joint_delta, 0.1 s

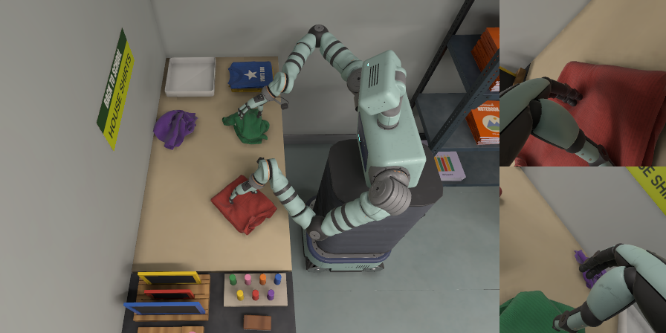R joints 67 83 -56 129 61 -64 83, 527 -216 942, 25 7 -97, 94 24 26, 64, tips 13 1 105, 18 77 106, 3 78 105. L joints 46 11 -25 100 41 -129 99, 557 96 819, 1 0 -100, -94 -34 -1, 81, tips 12 14 100, 18 -89 104, 4 -90 105. Torso joints 187. Base. Camera 514 744 2129, 1 -52 -86, -100 0 -1

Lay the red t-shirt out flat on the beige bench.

R501499500499501499500501t500501500i500500500m500500500 L497472511487481468538500t501499500i500500500m499503501 B500500500
